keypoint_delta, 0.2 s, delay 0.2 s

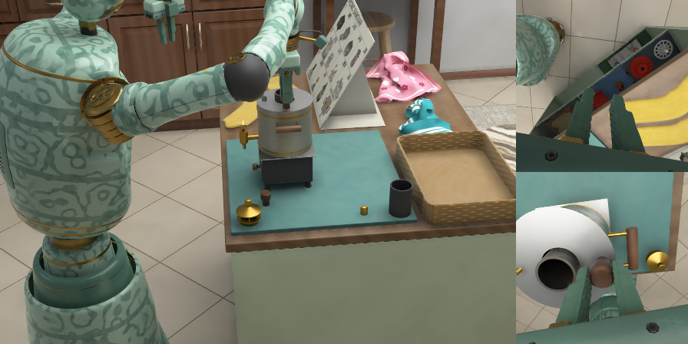R 34 753 1624, 0 100 1, 17 1 -99, 24. L -294 767 2074, -1 100 0, 74 1 68, 19. Base. Camera 1024, -2 51 86, 100 4 0

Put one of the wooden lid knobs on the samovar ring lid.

R500501501520500471479499527 L500500500
